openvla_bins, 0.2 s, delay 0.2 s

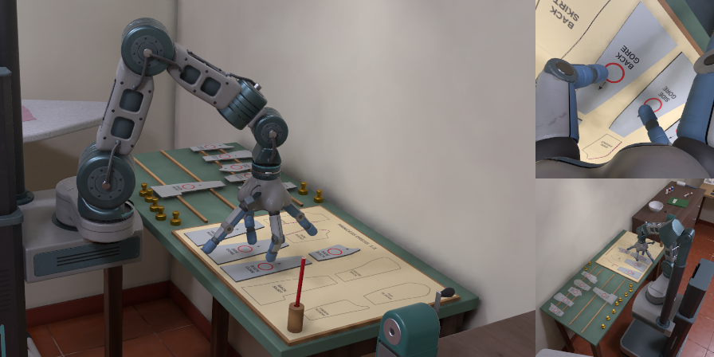R -13 142 1681, -6 93 36, -46 -34 82, 65, tips 0 -42 158, 123 0 139, 0 42 158, -123 0 138. Base. Camera 770, 7 -93 -35

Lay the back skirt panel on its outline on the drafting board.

111 116 158 128 126 127 109 128 128 128 128 128 128 128 128 128 128 128 128 128 128 128
